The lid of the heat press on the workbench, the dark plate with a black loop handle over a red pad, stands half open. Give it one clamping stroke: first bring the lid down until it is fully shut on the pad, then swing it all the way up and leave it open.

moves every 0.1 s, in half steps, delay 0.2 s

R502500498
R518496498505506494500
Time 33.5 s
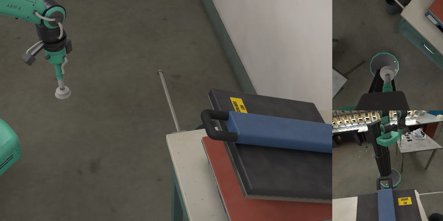C545 R428767530500600500583500445040e374659487

R547492495509518487500
R566490489514524481500
R572488485514526479500
R570488483514526477500
R570488481514526477500
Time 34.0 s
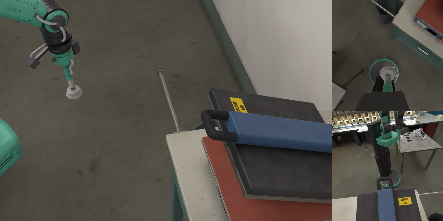C545 R440765528512599508574496433040e373659486

R573488477512526477500
R575488474512526477500
R575488472513526475500
R576488468513526475500
R576488466511524475500
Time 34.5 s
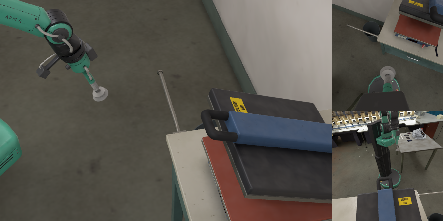C545 R459762522535593515554493416040e372659486

R578488464511524475500
R580488462511524473500
R583488460511522473500
R585488458511522473500
R589486457511522471500
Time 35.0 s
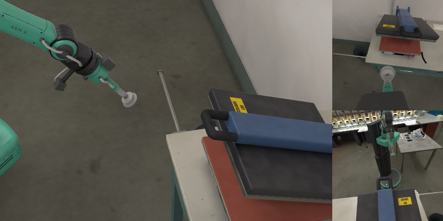C545 R480759513558580515533493406040e377659488

R587488459509520473500
R581490460509516475500
R576490464509514475500
R576488468509514475500
R574490469506512477500
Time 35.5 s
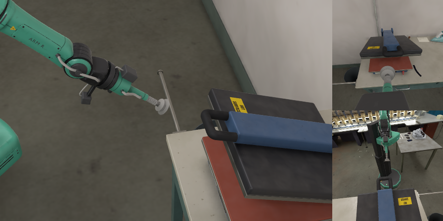C545 R502755504577563510516497401040e389661489

R565492475506510481500
R552492483506506484500
R529496491503504490500
hold
hold
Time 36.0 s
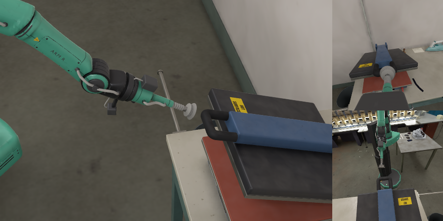C545 R517754498586550507508500400040e401664489

R498498502
hold
R506502503500500496500
R525510513502498484500
R544520523501496472500
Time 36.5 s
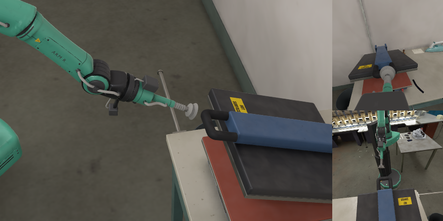C545 R517753498587549507508500400040e401664489

R564528525502496466500
R572530520503496468500
R565534513502498478500
R550538507
R526540503
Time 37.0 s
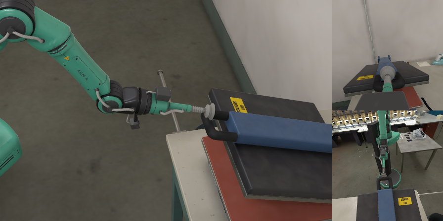C545 R533761504596527510510500401040e422677492

R504544498500500498500
R488552497500500496500
R476566496500500496500
R470586495501500494500
R470594495501500492500
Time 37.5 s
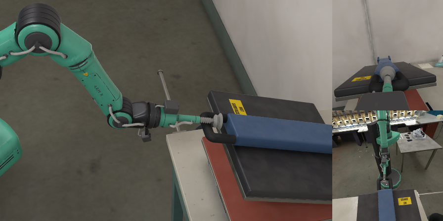C545 R534773504597523510510500401040e432687493

R472604495501500492500
R476604496501502492500
R478606496501502492500
R482604498501500492500
R486596499501500494500
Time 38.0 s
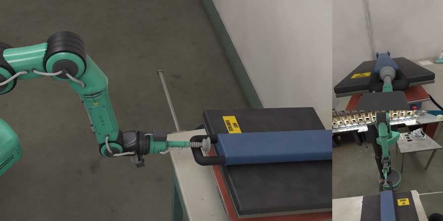C545 R529797503599514510510500400040e444709494

R490584499501500494500
R494564499501500494500e518576502
R496546500500500496500e516554500
R498524500
hold
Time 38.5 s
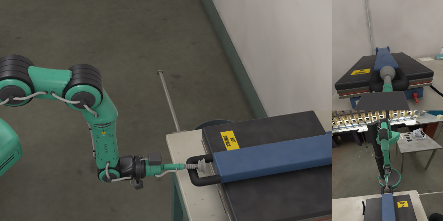C545 R528815502599508510510500400040e450731494

hold
hold
R490496499
R482474498
R468460497
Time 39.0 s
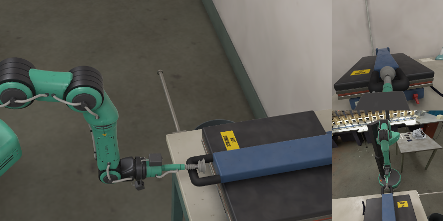C545 R527815502599510510510500400040e450729494

R452464495
R438484494
R436500495
R444522496
R458542496
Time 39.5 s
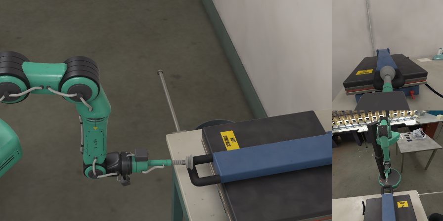C545 R514809501599510510510500400040e447723494

R474558497
R490564499
R506564501
R518558502
R536544504
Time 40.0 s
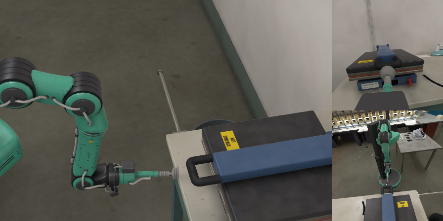C545 R509824501599509510510500400040e448738494

R552528503
R562508504
R558494504
R546478505
R528466503
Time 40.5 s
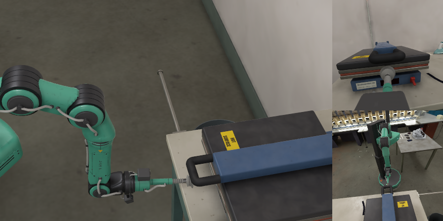C545 R522830502599508510510500400040e449745494

R514456501500500502500
R502456500500500504500
R500452500
R504436500500500500500
R506416501500500500500
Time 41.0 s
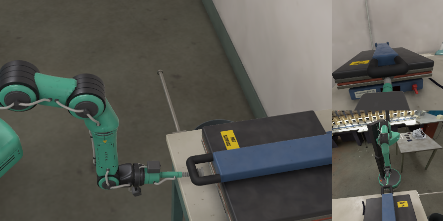C545 R526823502599513510510500400040e450735494

R508404501500500502500
R510406501499500508500
R510410501499500512500
R516400504499500510500
R520392504499500510500
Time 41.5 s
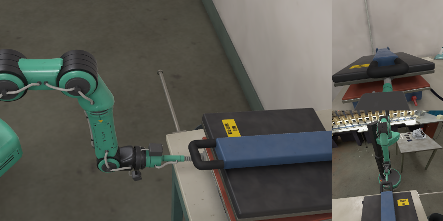C545 R528802503598517510510500400040e445712494

R524392504499498510500
R530390505499498508500
R536390506499500508500
R542392506499500506500
R545394509500500504500
